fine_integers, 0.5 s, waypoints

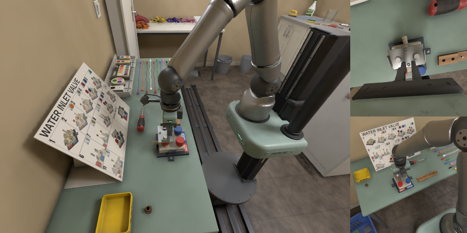R 466 121 909, 0 0 -100, -12 -99 0, 14. Base. Camera 515 555 1379, -11 -73 -67, -99 13 3
46647,12088,90889,-31341,1890,-53,1379,0,0,0

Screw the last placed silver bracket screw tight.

46654,12085,90901,-27624,-14947,-10,1379,1,2,0
